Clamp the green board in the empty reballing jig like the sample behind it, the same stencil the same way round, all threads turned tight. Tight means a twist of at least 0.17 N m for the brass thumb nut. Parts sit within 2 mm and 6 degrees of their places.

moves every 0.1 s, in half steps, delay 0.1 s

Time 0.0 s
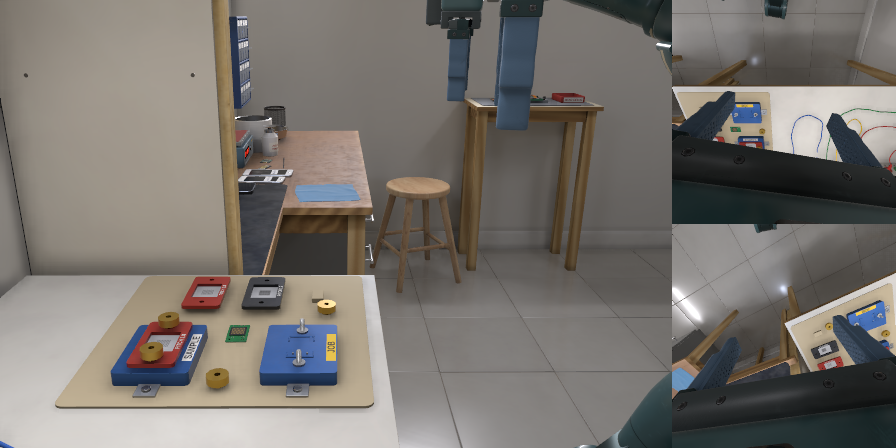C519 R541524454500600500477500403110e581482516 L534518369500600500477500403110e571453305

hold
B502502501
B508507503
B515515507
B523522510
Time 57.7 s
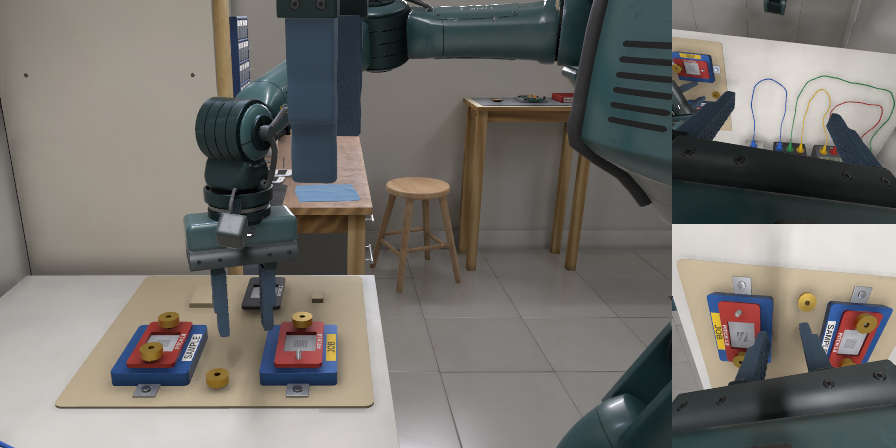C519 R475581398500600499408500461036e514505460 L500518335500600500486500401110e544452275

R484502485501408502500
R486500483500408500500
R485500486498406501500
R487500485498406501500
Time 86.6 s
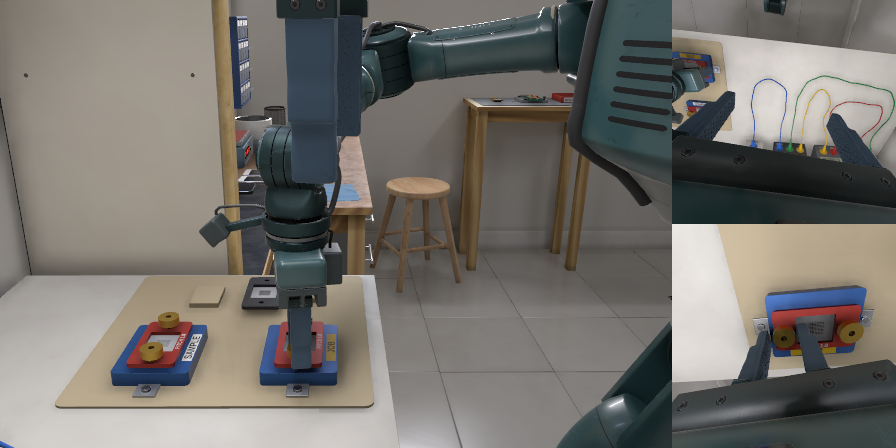C519 R490587395500600499475501597032e516514464 L500518335500600500486500401110e544452275

R500500500500390500500
R498500501498390501500
R500500500498388501500
R500500500501388502500
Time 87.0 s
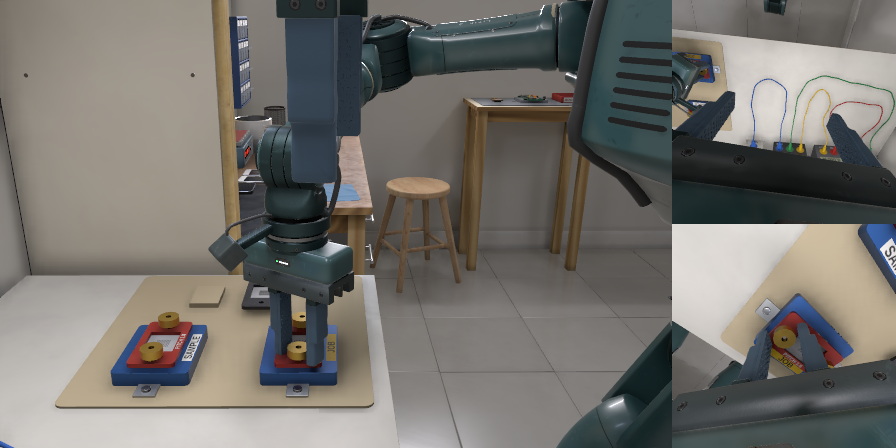C519 R490587395500600499411500546032e515512463 L500518335500600500486500401110e544452275

R500500500501390502500
R500500500501390502500
R500500500500390500500
R500498500500388500500
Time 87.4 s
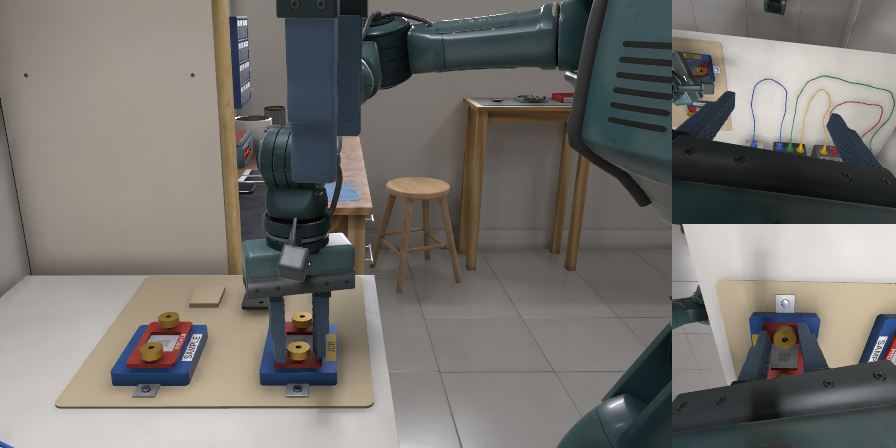C519 R490587395499600500406499465032e515511463 L500518335500600500486500401110e544452275

R500498500500388500500
R500500500501390502500e499488498
R500502500501398502500
R500500500500436500500
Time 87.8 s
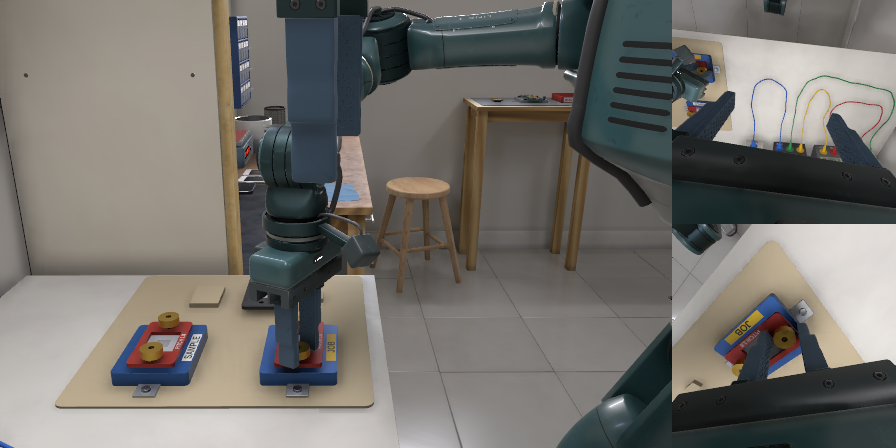C519 R490587395499600500463499407032e515509463 L500518335500600500486500401110e544452275

R500500500500476500500
hold
R500500500
R500500500500502500468
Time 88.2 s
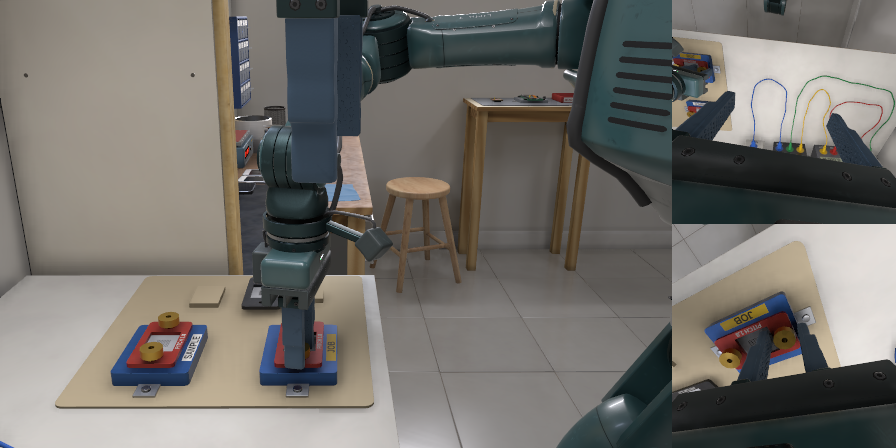C519 R490587395499600500481499402032e515509462 L500518335500600500486500401110e544452275

hold
hold
hold
R498500501500506500500
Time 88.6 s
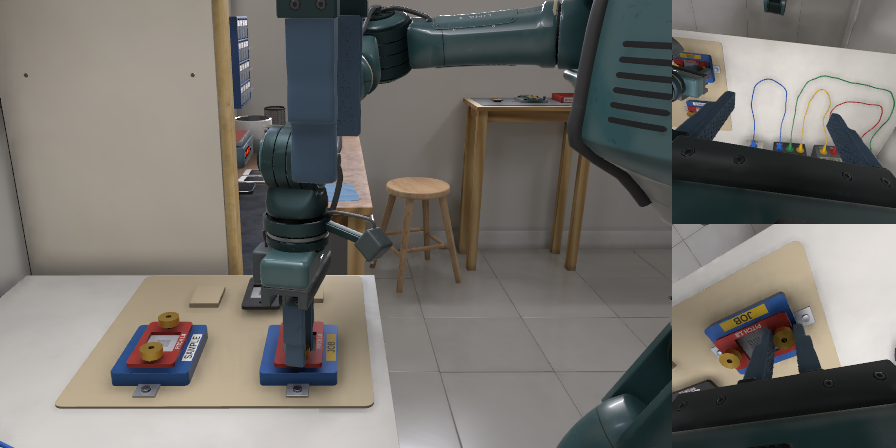C519 R490587395499600499481499402024e515509462 L500518335500600500486500401110e544452275

R498500501500542500500
R498500501499580498500
R498500501499598498500
R498500501500600500500
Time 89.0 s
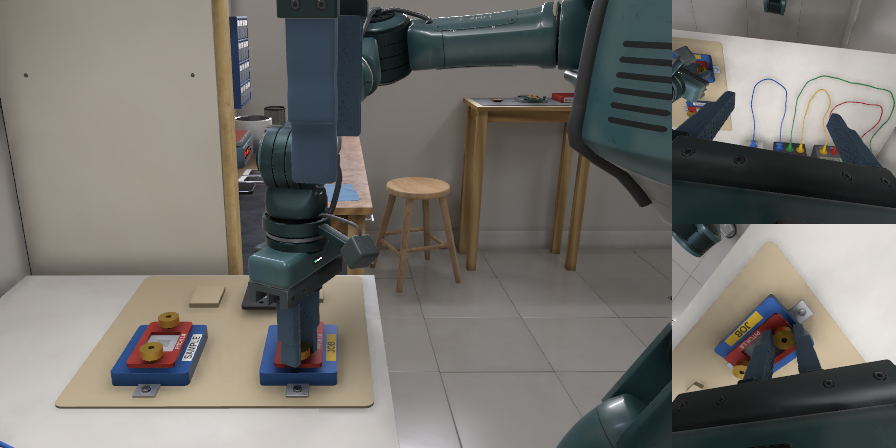C519 R490587395500600499444499417024e515510463 L500518335500600500486500401110e544452275

R500500503500600500500
R500500503500602500500e500500500
R500500503500602497500
R501500502500600497500
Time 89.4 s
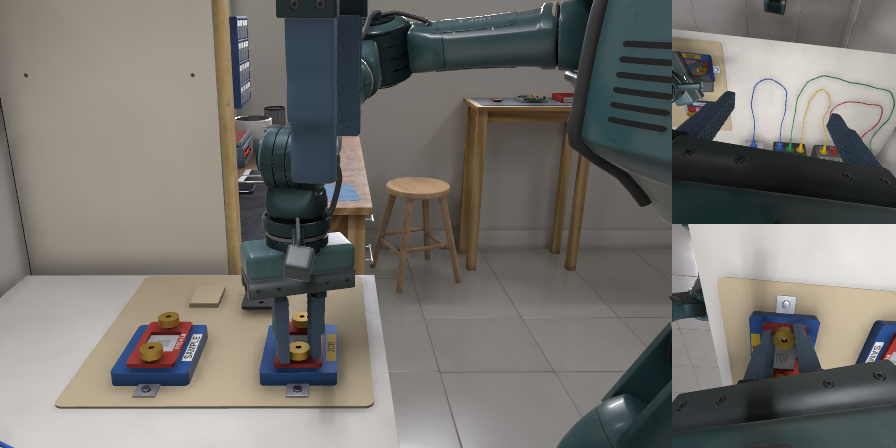C519 R490587395499600499402499478024e515511463 L500518335500600500486500401110e544452275

R501500502500600500500
R501500502500600500500
R503500503500602497500
R503500503500602497500
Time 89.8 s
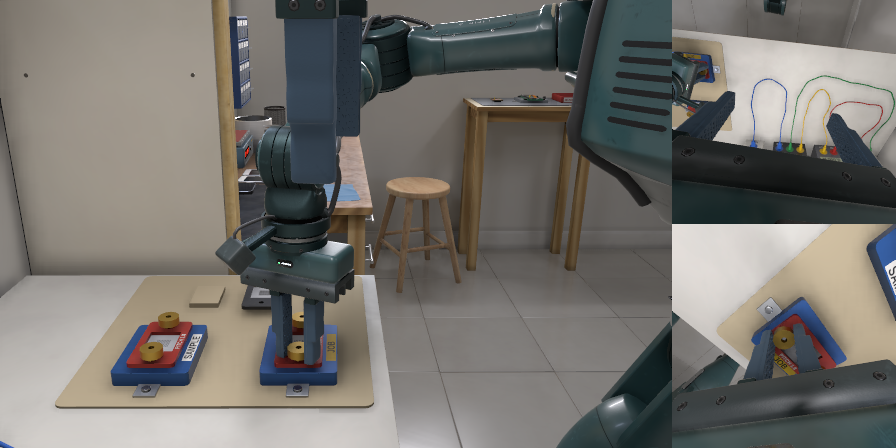C519 R490587395499600499414500551023e515512463 L500518335500600500486500401110e544452275

R503500503499600498500e500502500
R503500500499600498500
R503500500500602497500
R503500500499602498500
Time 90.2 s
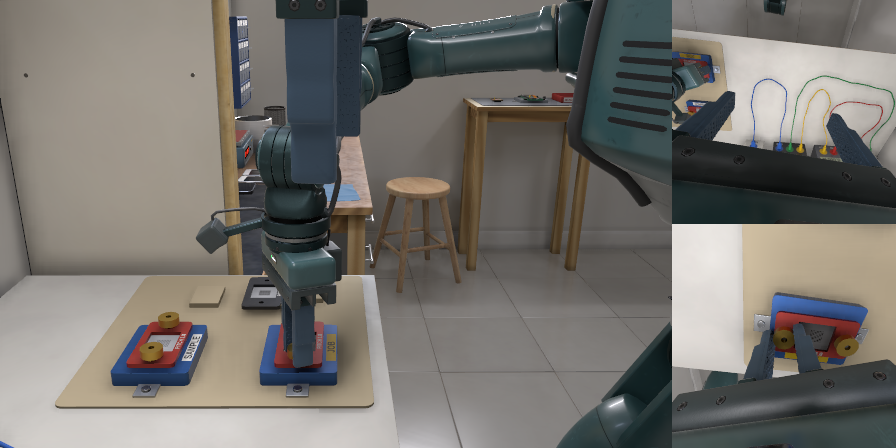C519 R490587395499600499473500596023e515513463 L500518335500600500486500401110e544452275

R503500500499602498500
R503500500499602498500
R500500500499602498500
R498500501499596498500e500500500
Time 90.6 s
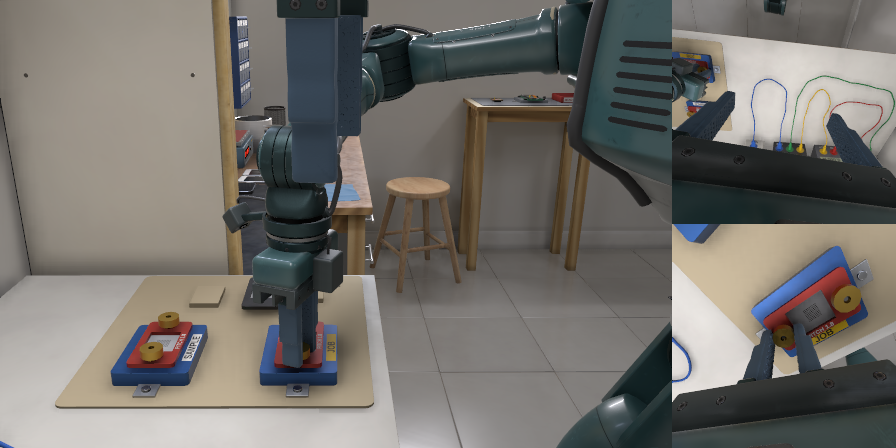C519 R490587395500600499546501589024e516515464 L500518335500600500486500401110e544452275

R498500501500562500500
R501500502
hold
hold
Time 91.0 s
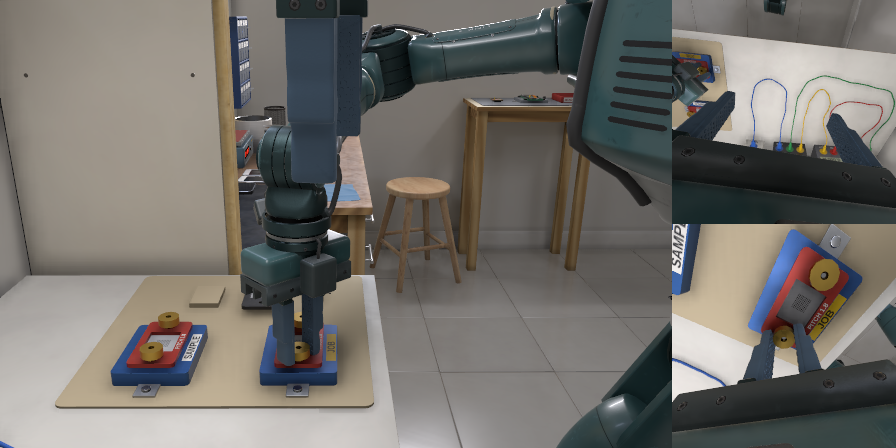C519 R490587395499600499575501566024e516515464 L500518335500600500486500401110e544452275

R503500500500530497500
R503500500500554497500
R501500502500540500500
hold
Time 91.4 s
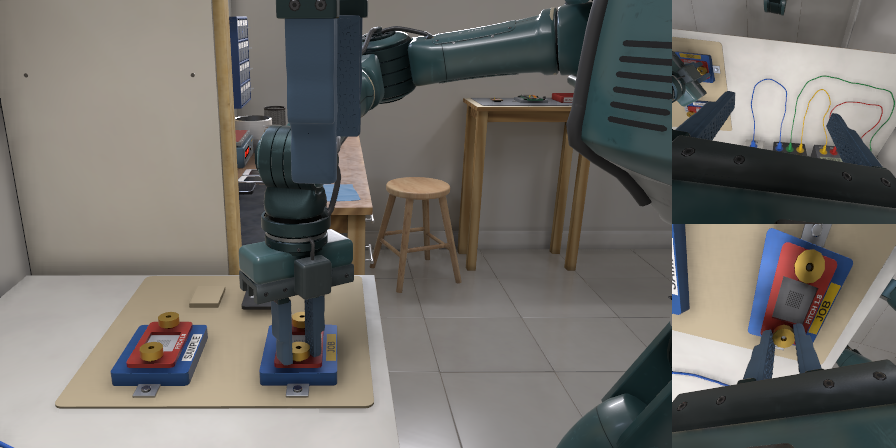C519 R490587395500600499588501548024e516516464 L500518335500600500486500401110e544452275

hold
hold
R501500502500502500512
hold
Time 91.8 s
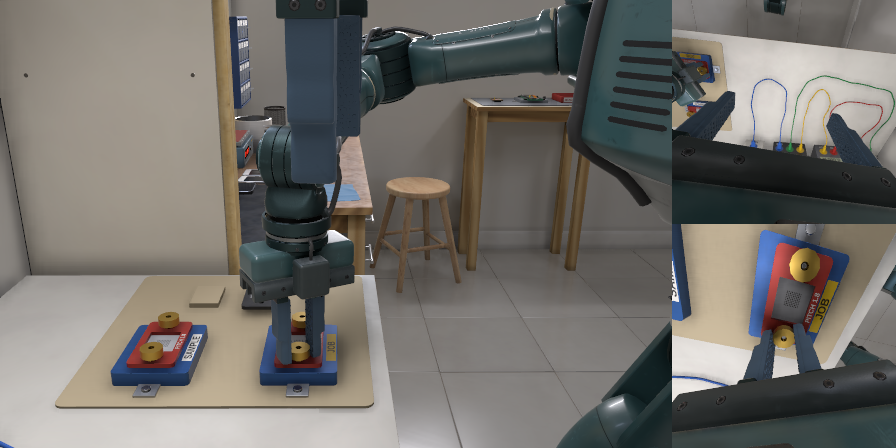C519 R490587395499600499589501545024e516516464 L500518335500600500486500401110e544452275

hold
hold
R499492498
R500478500
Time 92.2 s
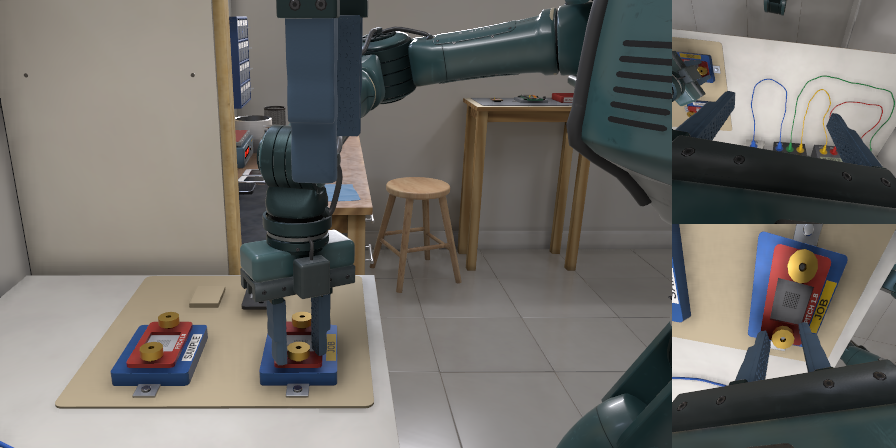C519 R490587395499600499590501545036e516516464 L500518335500600500486500401110e544452275

R505456503500500500540
R513432509500500500540
R523418517502500499540
R532418525502500499540
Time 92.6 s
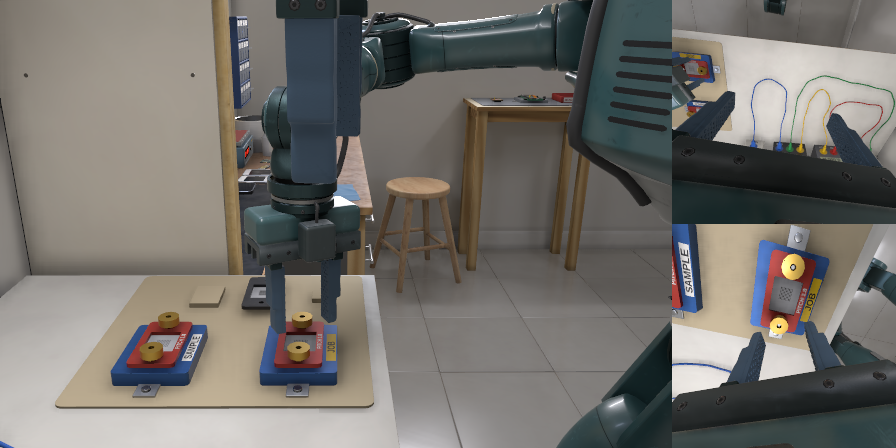C519 R492575396499600499590501545052e516512467 L500518335500600500486500401110e544452275

R532434525500500500540
R525456520499500498540
R513476512499500498535
R504490505
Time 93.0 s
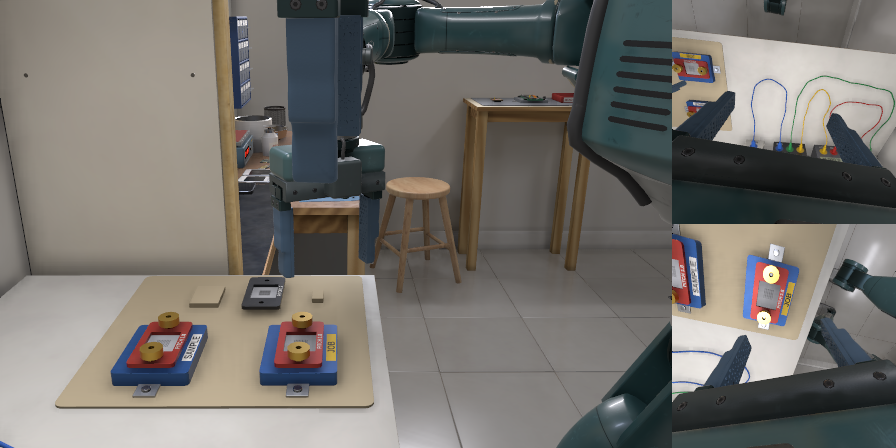C519 R498563401500600499590501545088e519504473 L500518335500600500486500401110e544452275

hold
hold
hold
hold
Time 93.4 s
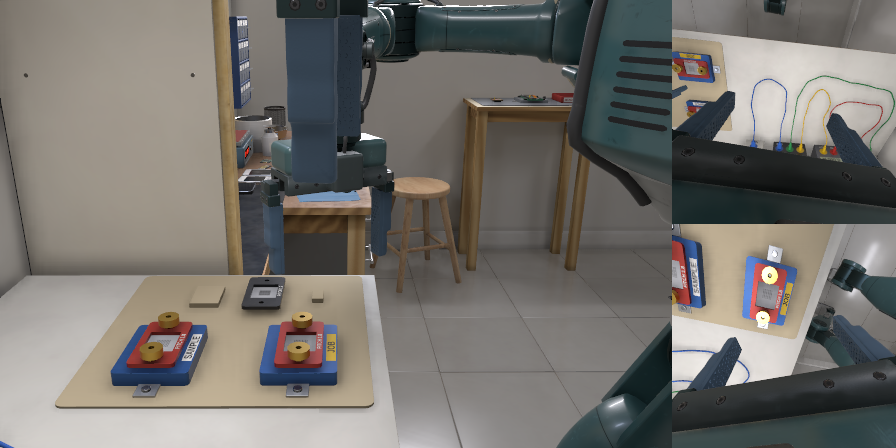C519 R498562401500600499590501545110e519504474 L500518335500600500486500401110e544452275

hold
hold
hold
hold
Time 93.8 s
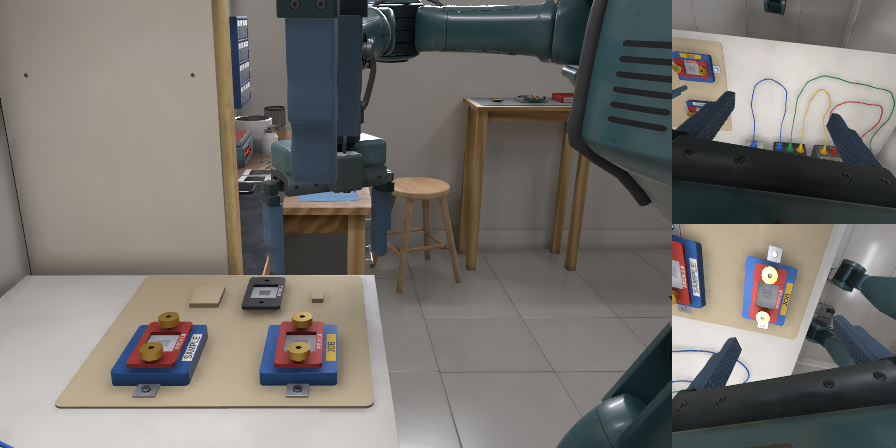C519 R498562401500600499590501545110e519504474 L500518335500600500486500401110e544452275

hold
hold
hold
hold
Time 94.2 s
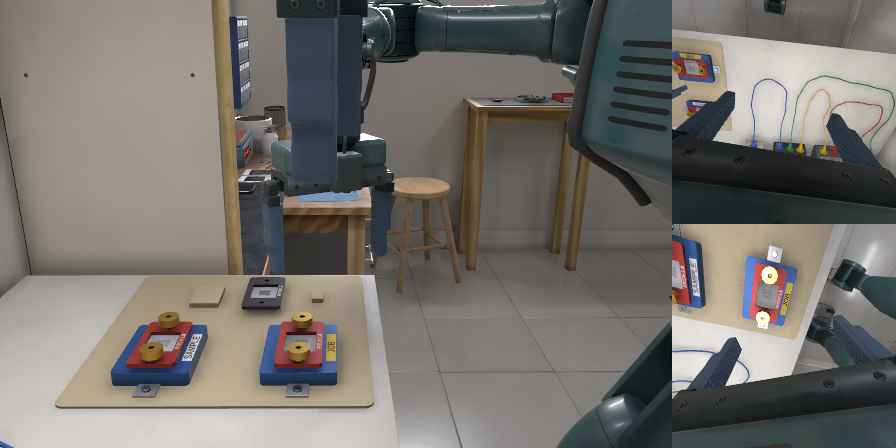C519 R498562401500600499590501545110e519504474 L500518335500600500486500401110e544452275

done
